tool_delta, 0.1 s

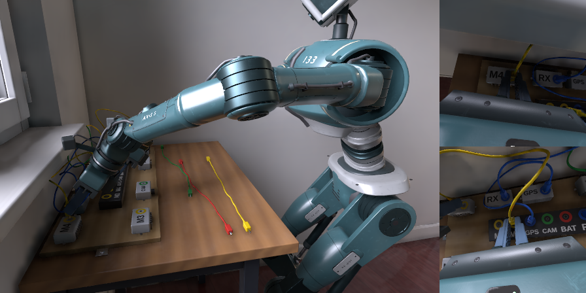R -297 327 732, -60 77 -20, -31 1 95, 11. L -330 326 583, -63 77 -8, -13 0 99, 11. Base. Camera 1155, 0 30 95, 100 0 0

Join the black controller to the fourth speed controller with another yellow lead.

R494501505500499500489 L494500505500500500489 B500500500
